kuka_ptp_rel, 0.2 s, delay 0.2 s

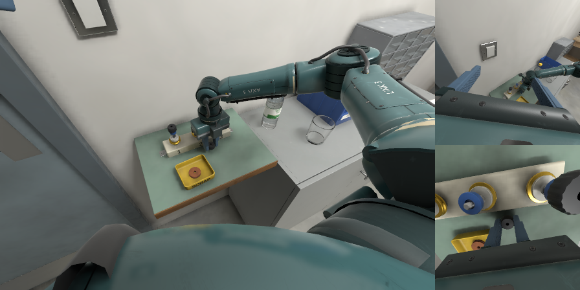R joints 82 42 -102 93 -98 72 49, 485 -209 29, 2 0 -100, 6 -100 0, 25. L joints 81 48 -36 127 -104 72 26, 435 90 476, 67 -67 -33, -73 -68 -10, 110. Torso joints 437. Base. Head -27 49. Camera 99 -36 511, 58 -30 -75, -46 -89 0

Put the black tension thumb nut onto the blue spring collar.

R: PTP_REL {A1 1.82, A2 -0.06, A3 0.82, A4 0.08, A5 1.54, A6 2.05, A7 -8.22}
R: GRIP(18.6)
L: PTP_REL {A1 -0.04, A2 0.02, A3 0.01, A4 -0.03, A5 0.02, A6 -0.03, A7 -0.05}
